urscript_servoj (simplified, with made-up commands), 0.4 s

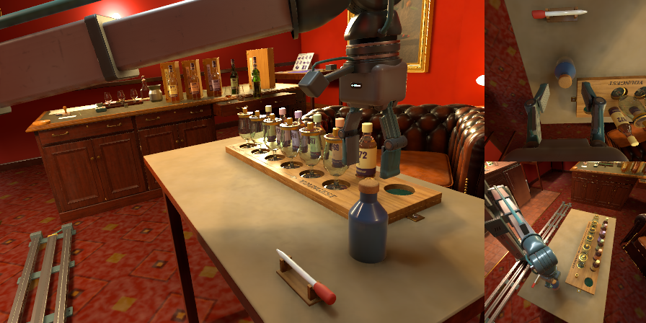R joints 84 97 213 212 0 -97 -31, 139 -874 151, 0 0 -100, 80 60 0, 58. Torso joints 575. Base. Camera -310 -791 309, 93 21 -31, 19 -98 -9
servoj([1.4688, 1.6998, 0.213, 0.212, -0.0011, -1.6971, -0.5386])
rq_move(101)
set_torso([0.575])
set_base([0.000, 0.000, 0.0000])

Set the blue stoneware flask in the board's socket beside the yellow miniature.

servoj([1.4704, 1.6695, 0.213, 0.212, 0.0048, -1.6728, -0.5393])
set_base([0.000, 0.000, -0.0001])
